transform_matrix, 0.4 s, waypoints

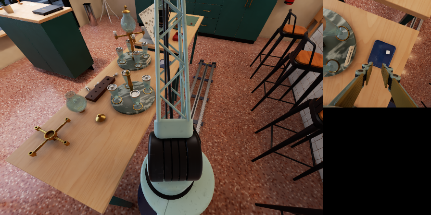R 411 -850 106, 0 2 -100, -97 -23 -1, 34. Base. Camera 9 140 727, 24 -58 -78, -93 -38 0
matrix: 0.230 -0.973 0.000 0.411 -0.973 -0.230 0.023 -0.850 -0.023 -0.006 -1.000 0.106; gripper: 0.034
base: 0.000 0.000 0.000

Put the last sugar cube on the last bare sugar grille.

matrix: 0.187 -0.982 0.001 0.381 -0.982 -0.187 0.001 -0.913 -0.001 -0.001 -1.000 0.076
